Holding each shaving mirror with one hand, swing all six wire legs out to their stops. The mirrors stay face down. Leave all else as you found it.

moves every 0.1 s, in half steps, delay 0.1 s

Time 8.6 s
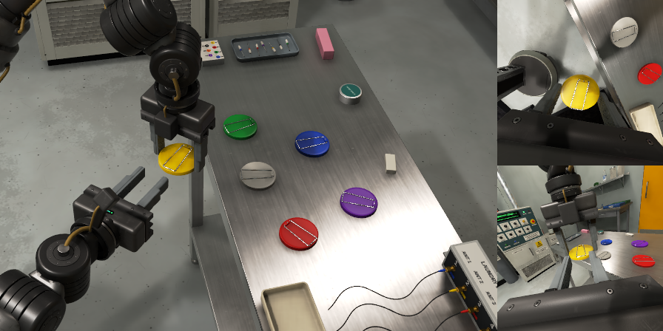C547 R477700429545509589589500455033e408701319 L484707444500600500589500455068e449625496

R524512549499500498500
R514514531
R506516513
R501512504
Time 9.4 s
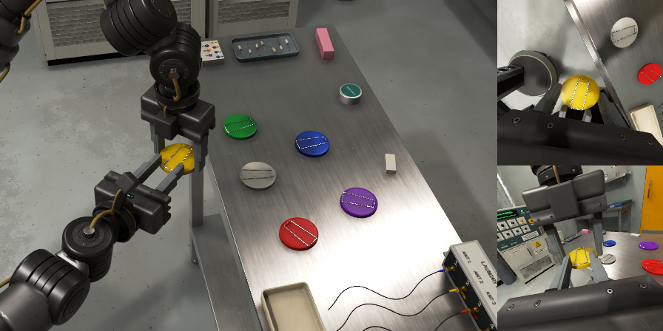C547 R481704438545508589589499455033e411703326 L484708444500600500589500455068e449625496

L499498498
hold
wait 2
R501482502502500499500
R502464506506500498500
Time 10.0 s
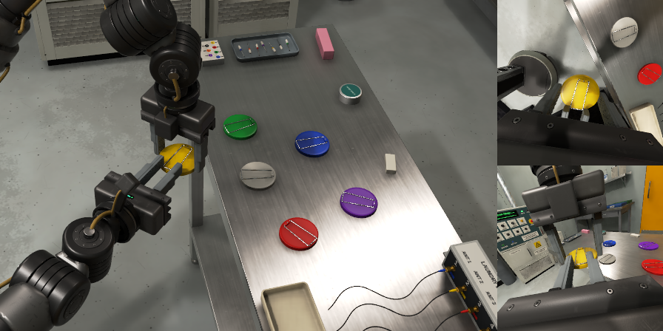C547 R481704438545508589589500455025e411703326 L484708444500600500589500455068e449625496

R504446513509500495500
R509446520512500492500
R512454525514500491500
R514462529513500494500
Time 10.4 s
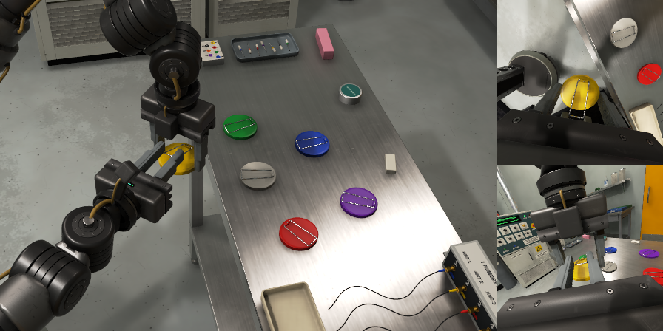C547 R482695441545502589589499455025e413702330 L484707444500600501589500455068e449624496

R512472525510500497500
R509480520
R504490511
hold
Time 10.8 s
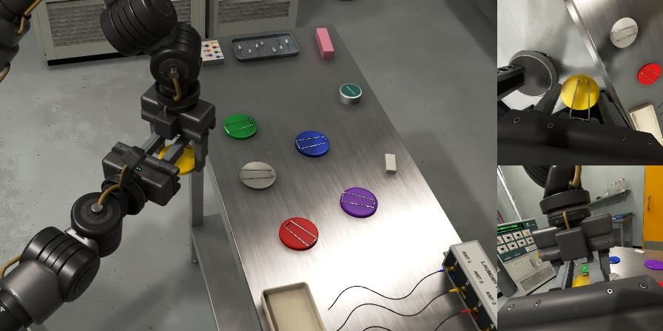C547 R484691445545497589589500455025e414701334 L484707444500600500589500455068e449624496

hold
R501496502501500497510
R499496503501500497508
hold
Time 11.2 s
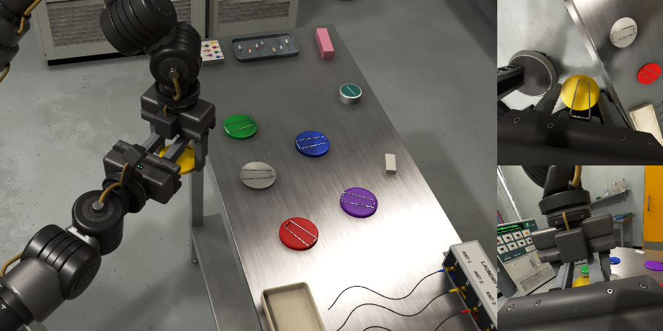C547 R484690445545497589589499455029e414701334 L484707444500600500589500455068e449624496

hold
R499500496
R488500476
R476504451499500503500 L501500504
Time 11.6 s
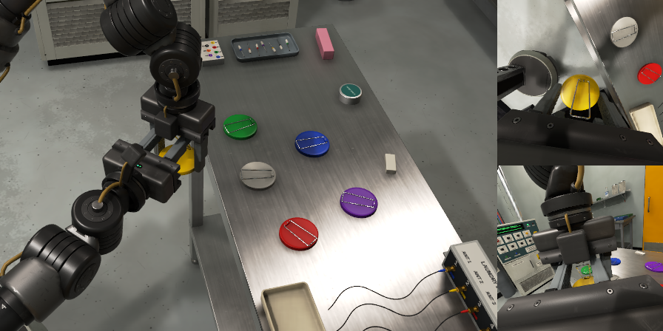C547 R484690445545496589589499455033e414702334 L484708444500600500589500455068e449625496

R465514429491500505500 L505502523500492500500
R462528422485500507500e470480419 L512504549500484500500
R468542435485500507500e472484433 L520508580500472500500
R477548455487498506500e476496451 L526512601500462500500
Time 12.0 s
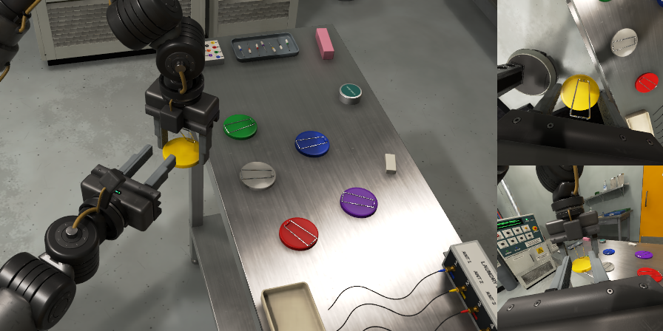C547 R477695429546505589589499454033e408700317 L486708453500600500593500464068e449627503

R489534478491498505500 L529512610500452500500
R498514492 L529512610500448500500e479516559
L527512609502444499500e476510550
L529510608502442499500e476506542
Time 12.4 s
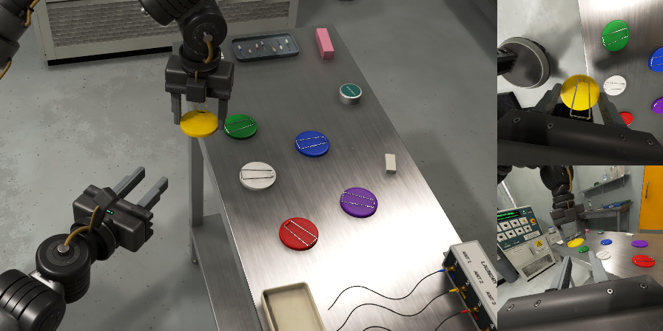C547 R476700427545509589589500455033e406700314 L492711476500600499600500500068e445631516

L528510605502442499500e480508536
L528510605502442499500e480502528
L528512606502442499500e485508526
L528510606502442499500e490508520
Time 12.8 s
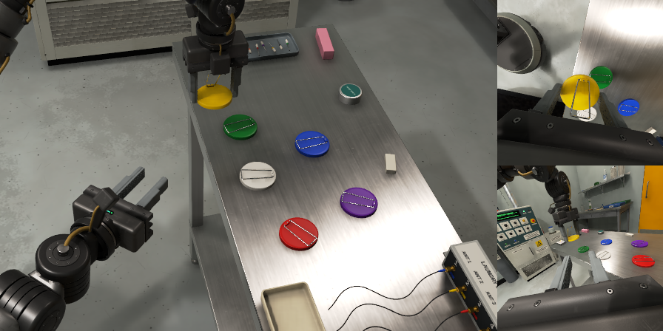C547 R476700427545509589589500455033e406700314 L498714497500600499592501540068e441633523

L528510606502442499500e495508516
L529512608502442499500e501514515
L528528605502446499500
L526550594502450499500
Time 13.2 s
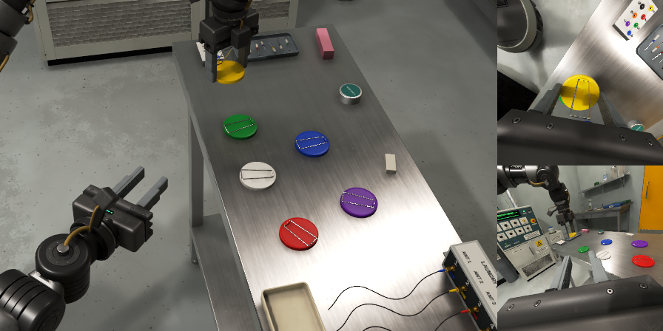C547 R475700427545509589589500455033e406700314 L503717519500600499569501572068e441636527

L520572567502458499500
L512584536502468499500
L504574513502482499500
L501554504
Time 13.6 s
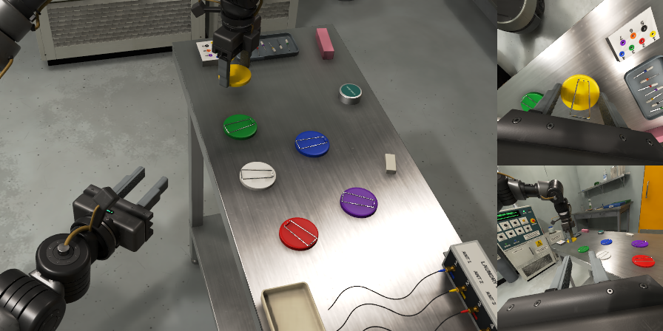C547 R476700427545509589589500455033e406700314 L506731528499600500551500586068e445645531

L500534500499498498500
L499522498499500498514
L499512498
L499504498500500500500
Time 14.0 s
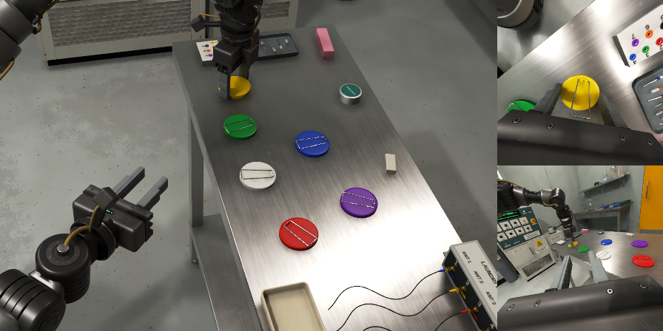C547 R476700427545509589589500455033e406700314 L506738529500600500550500587071e446650534

hold
hold
hold
L498474501
L500448500500504500504
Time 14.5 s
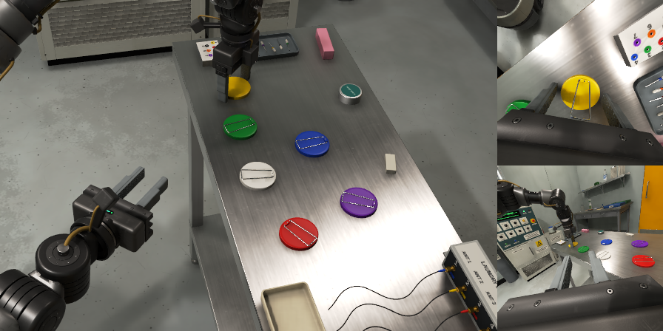C547 R476700427545509589589500455033e406700315 L506738528500600500550500587082e445650534

L499430498500524500500
L499430496500548500500
L501436489500566500500
L504446480500572500500
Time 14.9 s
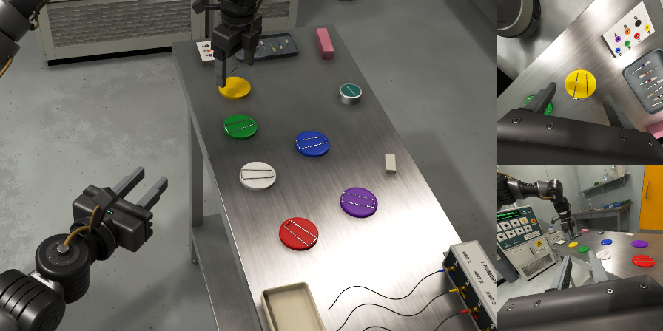C547 R475700427545509589589500455033e406700315 L506726528500600500563500577086e444643531

L505460469500574500500
L504472461500576500500
L504484454500576500500
L506492454500574500500
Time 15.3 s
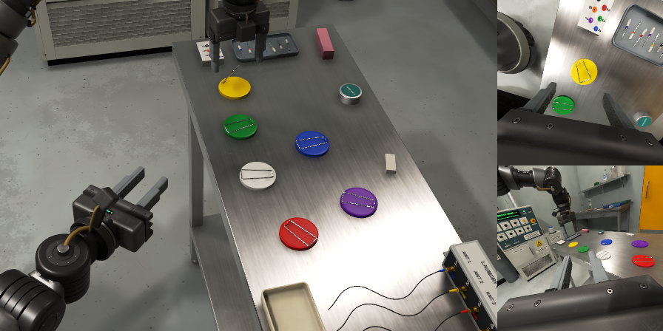C547 R476700427545509589589500455033e406700315 L507718522500600500594500535086e443635524

L505498452500574500500
L506498454500576500500
L505498452500576500500
L505500452500574500500
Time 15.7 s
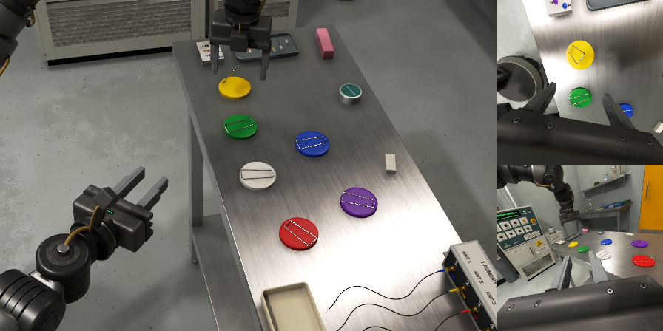C547 R476700427545509589589500455033e406700315 L508717512500600500597500475086e445630515

L505504450500574500500e510496480
L505510452500574500500e514508491
L506524454498574501500e517512493
L505538463498566501500e518516496
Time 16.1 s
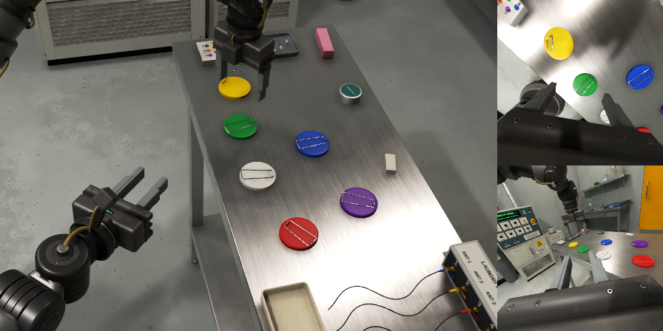C547 R475700427545509589589500455033e406700315 L509718502500600500571500430086e448630511

L503546478500548500500e520526508
L501544491499530498500
L500530500
L498512501
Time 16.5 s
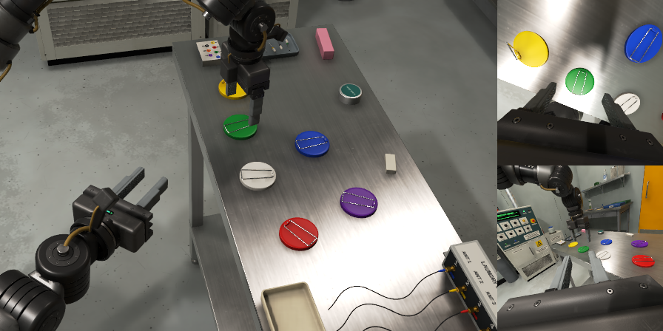C547 R476700427545509589589500455033e406700315 L510727498500600500546500411086e451635513

L498500501500500500500
L499498498
hold
L500510500
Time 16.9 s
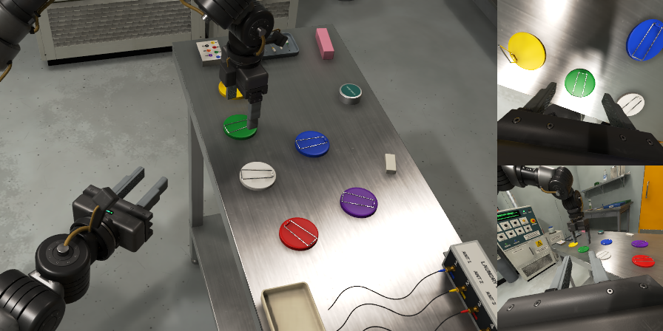C547 R475700427545509589589500455033e406700315 L510727498500600500545500411086e451635513

L500528500
L498542501
L500542500
L500534500
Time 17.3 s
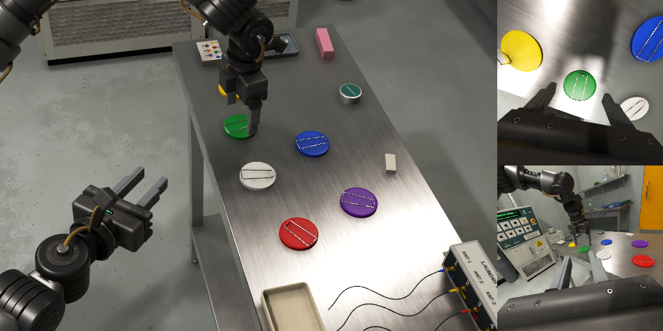C547 R476700427545509589589500455033e406700315 L510733498500600500546500411086e453638514

L500526500
L498516501
hold
hold
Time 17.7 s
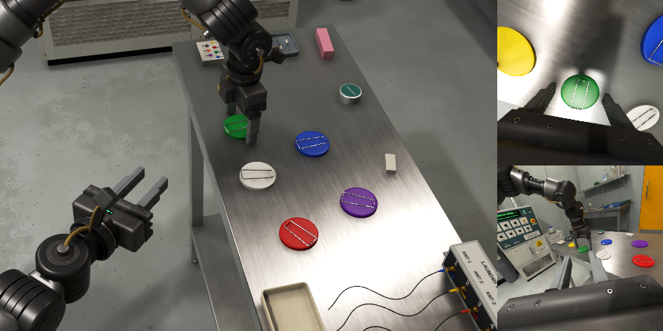C547 R476700427545509589589500455033e406700315 L510738498500600500546500411086e454640515

hold
L499498498500500500460
L500500500500500500460
L500500500500500500460
L500500500500500500460
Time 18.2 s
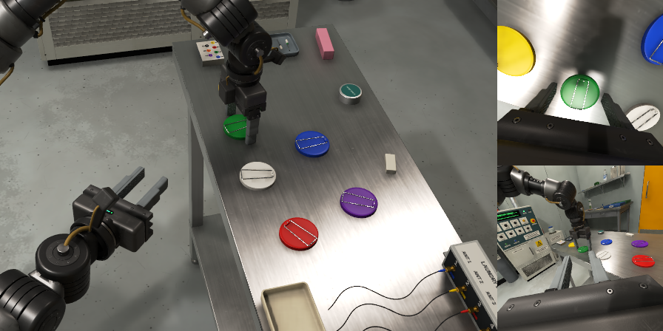C547 R476700427545509589589500455033e406700315 L510738498500600500546500411070e454640515

L500498500500500500490
L500498500500500500490
L500500500500500500490
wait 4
L499470498500498500500
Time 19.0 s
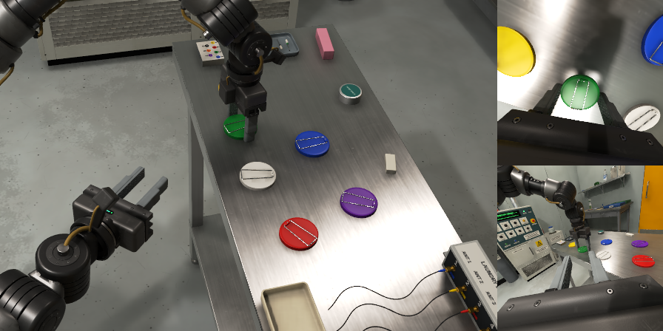C547 R476700427545509589589500455033e406700315 L510738498500600500546500411068e454640515

L499436498500496500500
L499396498502488499500
L494378494502480499500
L483382466500472500500e469456481
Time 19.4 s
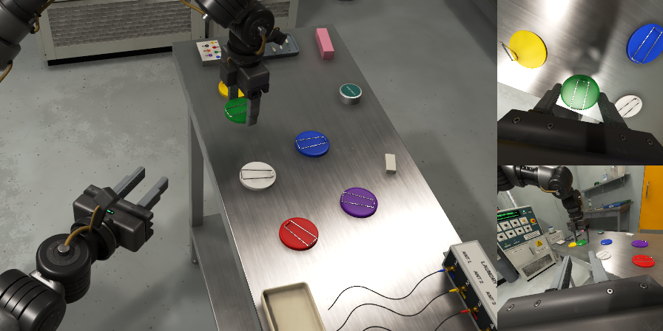C547 R476700427545509589589500455033e406700315 L510720497500600500553500415068e449631512

L468406435500468500500e475466483
L454446403501464502500
L443478382501464502500
L438498373499464503500
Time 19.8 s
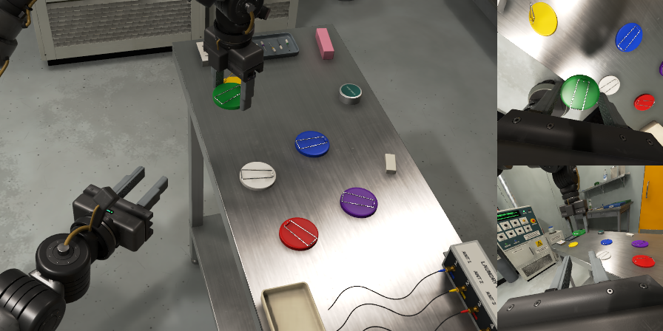C547 R475699427545509589589500455033e406700315 L502707480501600501572500430068e445626508

L438500373498466501500e517504480
L438502373498466501500e522504470
L442502380498470501500e519498456
L450502396499478503500e517498455
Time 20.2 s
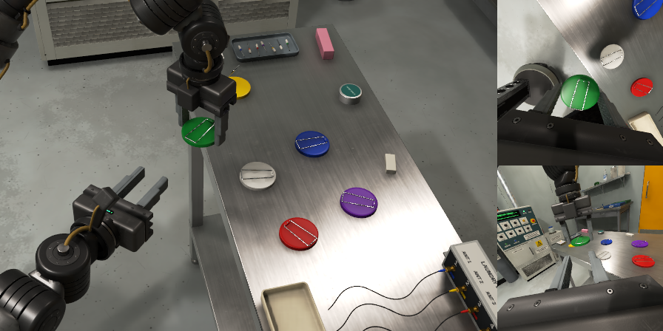C547 R476700427545509589589500455033e406700315 L490707455501600501586500449068e448625501

L460500421499486503500e521508466
L478502457498492501500e518512484
L493502485
hold
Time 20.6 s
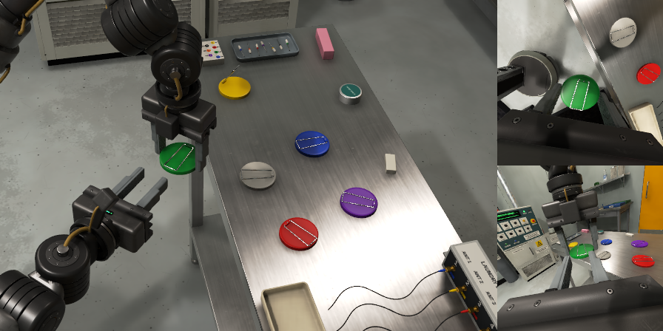C547 R476700427545509589589500455033e406700314 L485707444500600500589500455068e451626497

hold
hold
hold
R511502522
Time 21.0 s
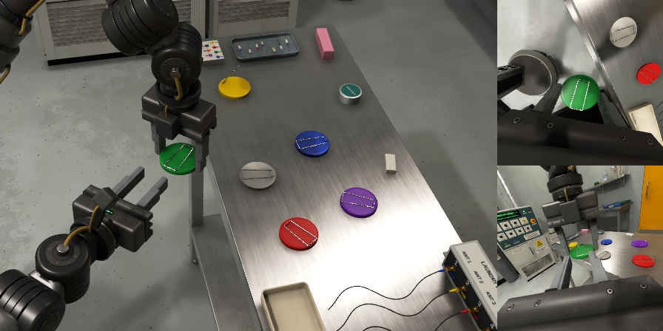C547 R476700427545509589589500455033e406700314 L485707444500600500589500455068e451626497

R522506543502500499500
R529508556
R527510550
R517512532
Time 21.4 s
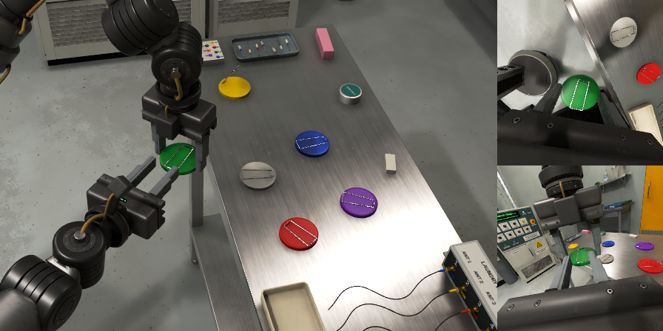C547 R480701435545508589589500455033e410701322 L485707444500600500589500455068e451626497

R507516515
R503512501
R500508500
hold
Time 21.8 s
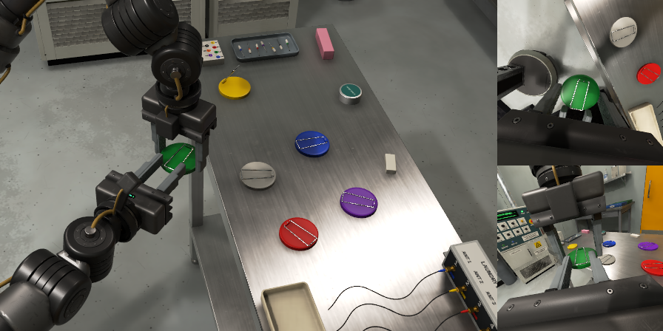C547 R482703438545508589589500455033e411702326 L485707444500600500589500455068e451626497

hold
hold
R499500498500500500467
hold
hold
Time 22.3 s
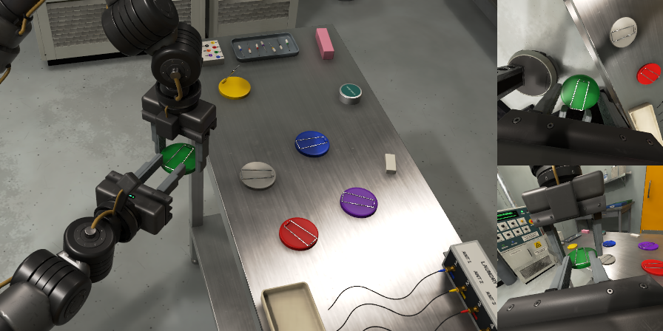C547 R481703438545508589589500455029e411703326 L485708444500600500589500455068e451626497

hold
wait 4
R501482502502500499500
R502464506506500498500
R506448513509500495500
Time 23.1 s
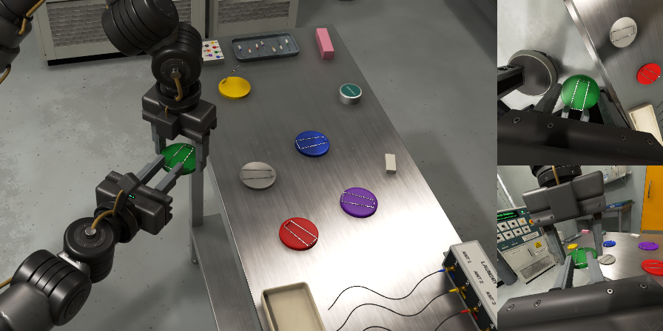C547 R482702438545507589589500455025e412701327 L485707444500600500589500455068e451626497

R508450518513500494500
R512454525513500494500
R515464527513500494500
R512474525
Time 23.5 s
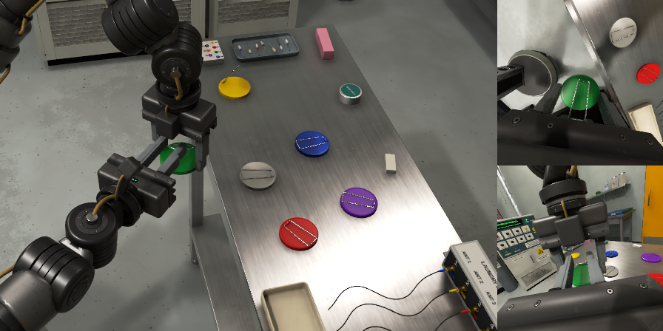C547 R483693441545500589589500455025e413701330 L485707444500600500589500455068e451626497

R508484518
R505490509
R501494504
hold
